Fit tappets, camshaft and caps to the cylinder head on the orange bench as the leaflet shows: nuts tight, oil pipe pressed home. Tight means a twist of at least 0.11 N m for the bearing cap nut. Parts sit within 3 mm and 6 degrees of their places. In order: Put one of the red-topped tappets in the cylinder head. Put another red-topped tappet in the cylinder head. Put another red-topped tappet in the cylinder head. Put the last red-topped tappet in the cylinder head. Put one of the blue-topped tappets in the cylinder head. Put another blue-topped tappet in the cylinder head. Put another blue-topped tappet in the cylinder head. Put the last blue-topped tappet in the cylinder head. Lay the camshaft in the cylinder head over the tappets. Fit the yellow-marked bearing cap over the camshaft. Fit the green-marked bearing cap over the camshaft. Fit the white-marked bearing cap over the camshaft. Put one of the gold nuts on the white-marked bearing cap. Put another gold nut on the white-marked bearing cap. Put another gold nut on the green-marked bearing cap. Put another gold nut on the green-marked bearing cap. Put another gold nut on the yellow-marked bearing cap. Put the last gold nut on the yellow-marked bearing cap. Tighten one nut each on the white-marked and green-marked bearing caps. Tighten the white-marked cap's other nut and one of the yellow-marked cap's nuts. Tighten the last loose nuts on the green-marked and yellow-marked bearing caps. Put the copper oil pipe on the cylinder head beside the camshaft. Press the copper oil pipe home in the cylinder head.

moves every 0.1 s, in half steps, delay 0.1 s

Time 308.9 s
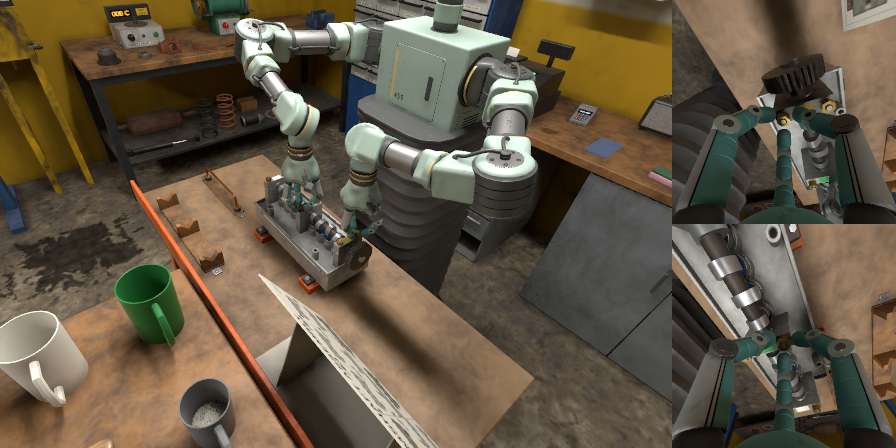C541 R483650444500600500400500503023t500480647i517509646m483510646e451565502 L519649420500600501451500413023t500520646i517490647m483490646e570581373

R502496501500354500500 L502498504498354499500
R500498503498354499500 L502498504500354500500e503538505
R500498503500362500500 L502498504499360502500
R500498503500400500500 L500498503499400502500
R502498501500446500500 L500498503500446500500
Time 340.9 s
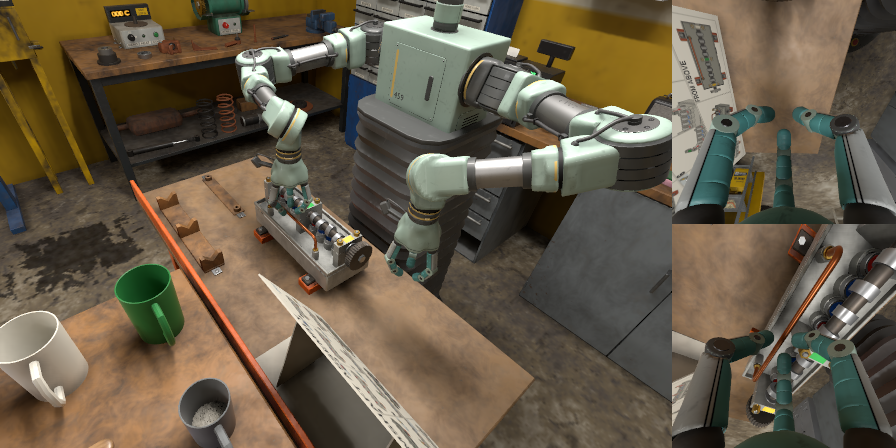C541 R476646439500600500578500562040t500470646i523514646m477514646e450581506 L545644384500600500533500594024t500520647i518490646m482490647e609560369

R457456599
R439474623
R431490640
R430494644
R433494644
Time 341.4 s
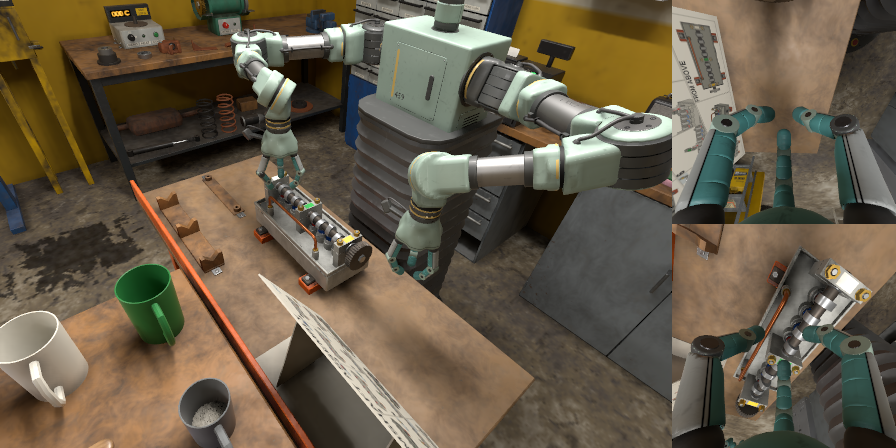C541 R466639461500600500578500562049t500467646i528516646m472516647e442576531 L545644385500600500533500594024t500520647i518490646m482490647e609560369

R434494642
R435494645
R433494644
R433494644
R433496641
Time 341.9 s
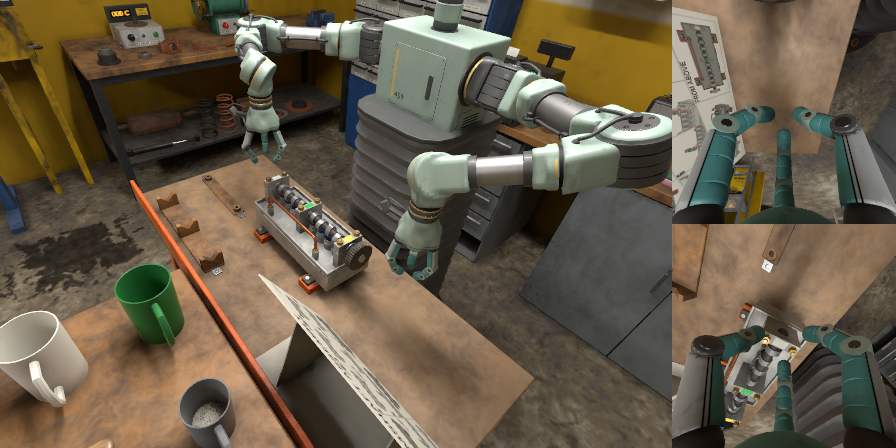C541 R452638492500600500578500562049t500467646i528516646m472516647e444574565 L545644385500600500533500594024t500520647i518490646m482490647e609560369

R436502634
R444512621
R460528588
R477540554
R491534524
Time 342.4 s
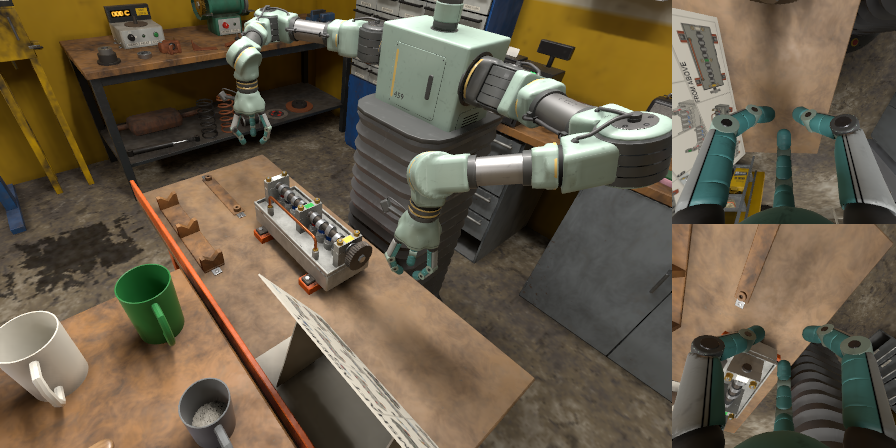C541 R439641516500600500578500562049t500467646i528516646m472516647e452575586 L545644385500600500533500594024t500520647i518490646m482490647e609560369

hold
hold
hold
hold
hold
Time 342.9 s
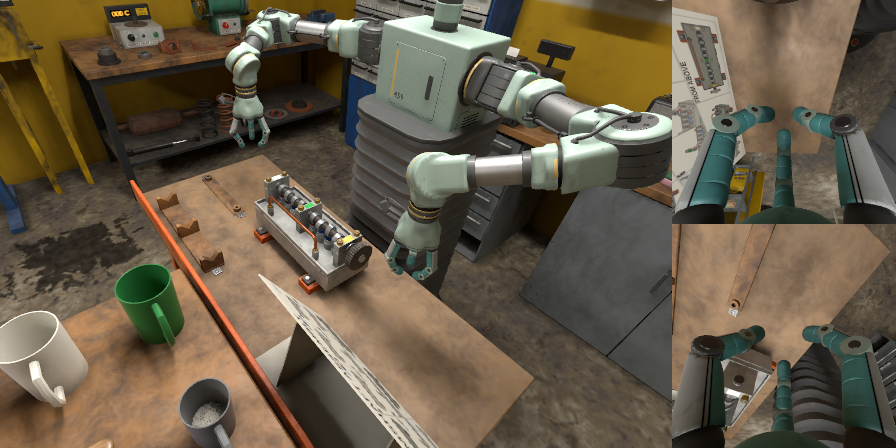C541 R438644518500600500578500562049t500467646i528516646m472516647e452576587 L545644385500600500533500594024t500520647i518490646m482490647e609560369

hold
hold
R503498497
hold
R504498498
hold
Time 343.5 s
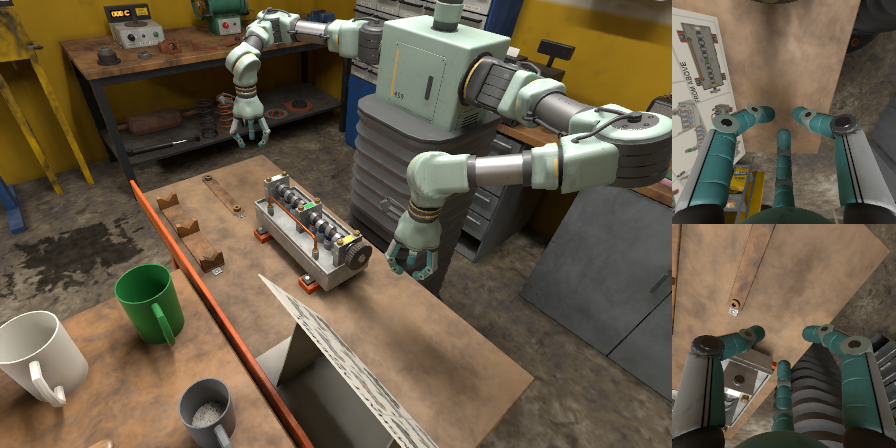C541 R439644518500600500578500562049t500467646i528516646m472516647e452576586 L545644385500600500533500594024t500520647i518490646m482490647e609560369

hold
hold
hold
hold
hold
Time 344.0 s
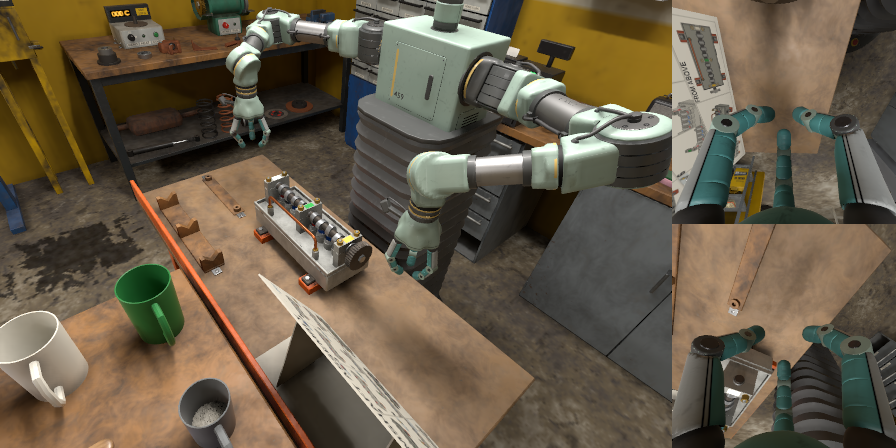C541 R439644518500600500578500562049t500467646i528516646m472516647e452576586 L545644385500600500533500594024t500520647i518490646m482490647e609560369

hold
hold
hold
hold
hold
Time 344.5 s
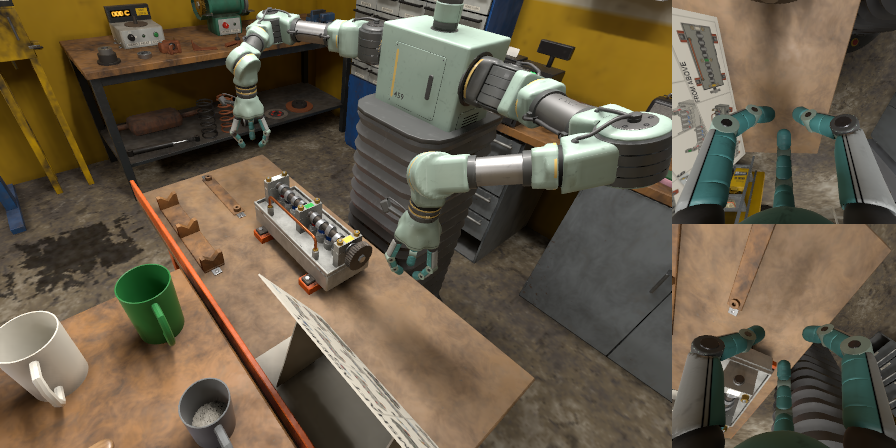C541 R439644518500600500578500562049t500467646i528516646m472516647e452576586 L545644385500600500533500594024t500520647i518490646m482490647e609560369

done
